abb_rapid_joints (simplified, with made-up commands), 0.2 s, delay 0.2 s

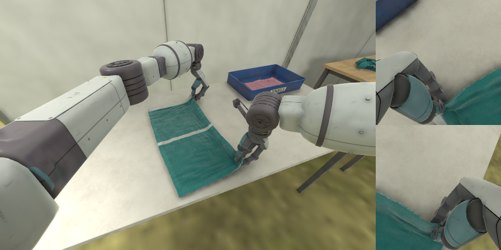R joints 127 30 -110 112 81 -78 128, 624 5 45, -33 32 -89, 64 -62 -45, 0, tips 21 49 153, 31 69 155, 5 67 154. L joints 111 26 -81 34 88 -78 -37, 949 345 45, -33 31 -89, -64 62 45, 0, tips 22 -53 151, 31 -69 154, 6 -65 153. Torso joints 394. Base. Head 26 43. Camera 224 36 549, 66 32 -68, 44 -90 0
T_ROB_R: MoveAbsJ [127.1,29.7,-110.3,112.3,80.6,-78.0,127.9], v10, fine, tool0;
T_ROB_R: g_MoveTo 0.0;
T_ROB_R: Set_thumb [21.2,49.3,152.5];
T_ROB_R: Set_index [30.8,68.6,154.7];
T_ROB_R: Set_middle [5.0,67.5,154.1];
T_ROB_L: MoveAbsJ [111.5,25.7,-81.1,33.7,87.8,-78.2,-36.9], v10, fine, tool0;
T_ROB_L: g_MoveTo 0.0;
T_ROB_L: Set_thumb [22.3,-52.7,151.3];
T_ROB_L: Set_index [31.1,-69.1,154.4];
T_ROB_L: Set_middle [6.3,-65.5,152.6];
Set_torso [393.5];
Set_base [0.0,0.0,0.0];
Set_head [25.9,43.1];

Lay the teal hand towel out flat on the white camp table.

T_ROB_R: MoveAbsJ [127.0,30.6,-111.1,111.1,80.8,-76.4,125.8], v30, fine, tool0;
T_ROB_R: Set_thumb [23.7,71.1,144.2];
T_ROB_R: Set_index [28.6,51.9,147.7];
T_ROB_R: Set_middle [5.9,59.2,150.2];
T_ROB_L: MoveAbsJ [111.7,21.8,-81.3,27.4,87.4,-78.1,-39.2], v150, fine, tool0;
T_ROB_L: Set_thumb [24.1,-70.4,144.0];
T_ROB_L: Set_index [29.5,-54.1,148.4];
T_ROB_L: Set_middle [5.9,-62.3,150.4];
Set_base [-0.1,0.1,0.0];
Set_head [25.7,43.0];
